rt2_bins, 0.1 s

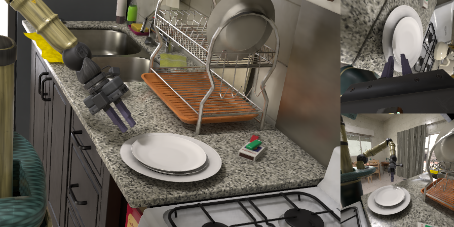R 190 -412 79, -45 -54 -71, -46 -55 70, 20. Camera -1090 86 719, 83 -40 -40, -38 -92 12

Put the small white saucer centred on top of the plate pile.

0 144 131 129 125 130 133 209
